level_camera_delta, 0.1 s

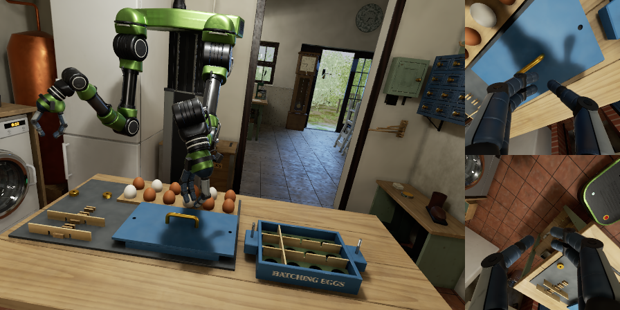R -686 321 980, -11 99 -8, 78 14 62, 25, tips 0 -22 145, 12 20 146, -12 20 146. L -67 355 637, -7 99 7, 69 10 -72, 14, tips 0 16 146, 12 -15 146, -12 -15 147. Base. Camera 501, 4 32 95, 99 -12 0

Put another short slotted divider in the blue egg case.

R500500500500500500501t500500500i500500500m500500500 L414500508500526501501t500500500i500500500m500501500 B500500500
